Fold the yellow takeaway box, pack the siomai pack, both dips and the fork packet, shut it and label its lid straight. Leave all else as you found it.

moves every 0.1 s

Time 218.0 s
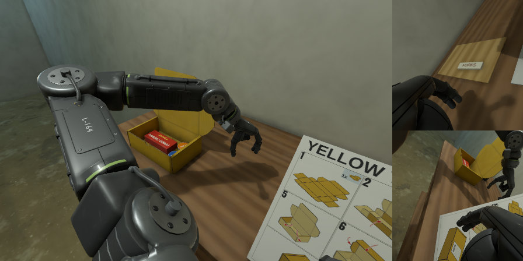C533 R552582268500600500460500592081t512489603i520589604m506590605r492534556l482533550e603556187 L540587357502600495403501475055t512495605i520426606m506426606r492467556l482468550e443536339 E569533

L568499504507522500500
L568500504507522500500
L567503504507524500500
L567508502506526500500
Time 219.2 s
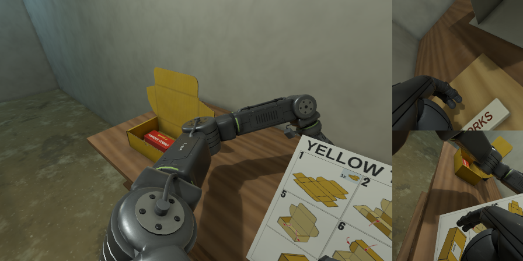C533 R551582268500600500460500592081t512489603i520589604m506590605r492534556l482533550e602555187 L594602357504600505420500560055t512495605i520426606m506426606r492467556l482468550e505571353 E569533

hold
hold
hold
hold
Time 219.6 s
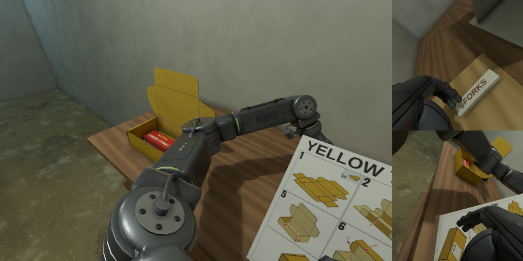C533 R551582268500600500460500592081t512489603i520589604m506590605r492534556l482533550e602555187 L594602357504600505420500560055t512495605i520426606m506426606r492467556l482468550e505571353 E569533

L505500487500499500500
L511500474500497500500
L516501465500496500500
L516501465500495499500
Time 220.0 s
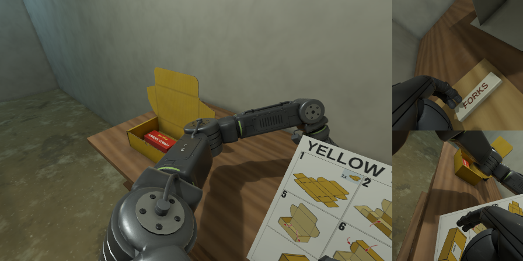C533 R551582268500600500460500592081t512489603i520589604m506590605r492534556l482533550e603555187 L597603351503600505418500558055t512495605i520426606m506426606r492467556l482468550e506572352 E569533

L511500475
hold
L500499496500499500500
hold
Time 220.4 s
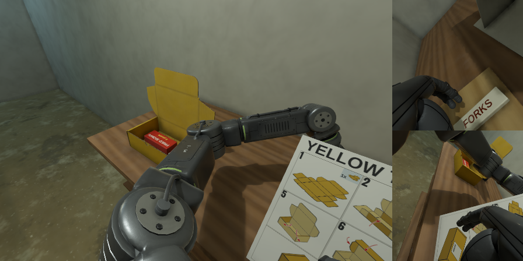C533 R551582268500600500460500592081t512489603i520589604m506590605r492534556l482533550e602555187 L600603345504600505417500555055t512495605i520426606m506426606r492467556l482468550e508573352 E569533

hold
L503509491500501500500t500498500i500501500m500503500
L505519485500502500500t500495500i500504500m500505500
L505527486m500505500
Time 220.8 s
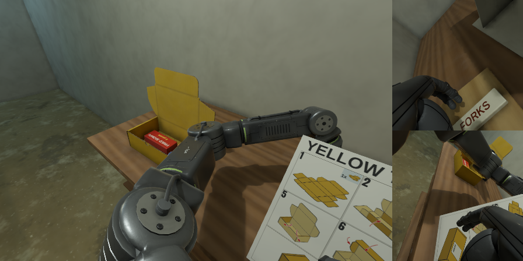C533 R551582268500600500460500592081t512489603i520589604m506590605r492534556l482533550e603555187 L601606343504600505417500556052t513493605i520427606m506429606r492467556l482468550e509574351 E569533

L502527492t500496500i500504500m500505500
L500519497t500496500i500504500
Li500501500
Lt500492500i499503500m500504499r499500498l500500498
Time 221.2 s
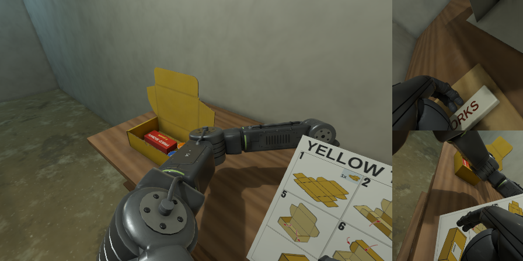C533 R551582268500600500460500592081t512489603i520589604m506590605r492534556l482533550e602555187 L602613341504600505417500556043t513489605i520432606m506433606r492467556l482468550e509577350 E569533

Lt501491499i499505500m500505499
Lt500501500i500503500m500499500r500500501l500500501
Lt500499500m500502500l500500501
Lt500497500i500505499m500505500r500500501
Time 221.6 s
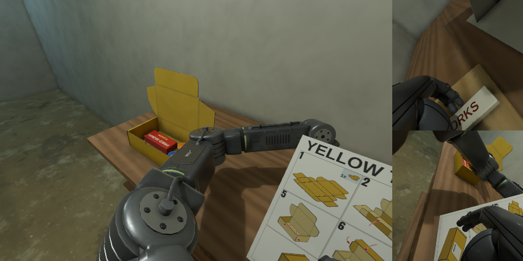C533 R551582268500600500460500592081t512489603i520589604m506590605r492534556l482533550e602556187 L602613341504600505417501556037t513484604i520433606m506436605r492467555l482468550e509577351 E569533

Lt500496500i500505500m500505500
Lt500496500i500505500m500505500
Lt500496500i500505500m500505500
Lt500501500i500505500m500501500
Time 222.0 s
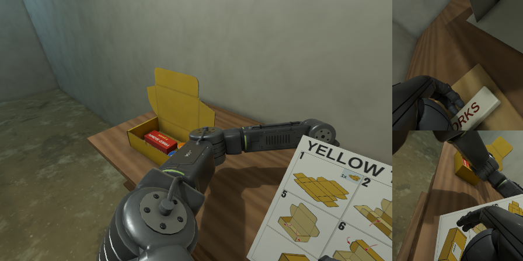C533 R551582268500600500460500592081t512489603i520589604m506590605r492534556l482533550e603555187 L602613341504600505417501556030t513482605i520437605m506442605r492467555l482467550e509577350 E569533

Li500505500m500499500
Li500505500
Li500506500
Lt500499500i500506500
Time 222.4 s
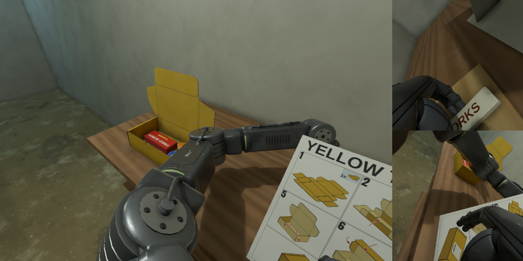C533 R551582268500600500460500592081t512489603i520589604m506590605r492534556l482533550e602555187 L602613341504600505417501556029t513483605i520441606m506441606r492467555l482467550e509577351 E569533

Li500507500
Li500508499
Lt500498500i500504499m500501500
Lt500492499i499505498m500504499r500499499
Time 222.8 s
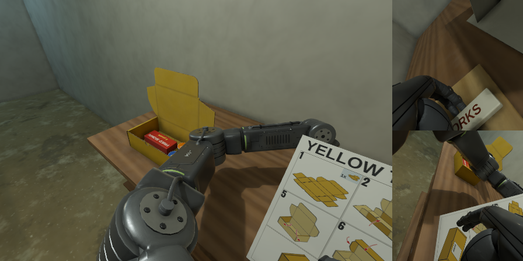C533 R551582268500600500460500592081t512489603i520589604m506590605r492534556l482533550e603555187 L602613341504600505417501556028t512483605i520443606m506441605r492467555l482467550e509577351 E569533

Lt501488497i499506498m500505498r500500497l501500498
Lt501489498
Li499508499r500500498
Lm499504499r500500498l501500498
Lr500500498
Lr500500498l500500498
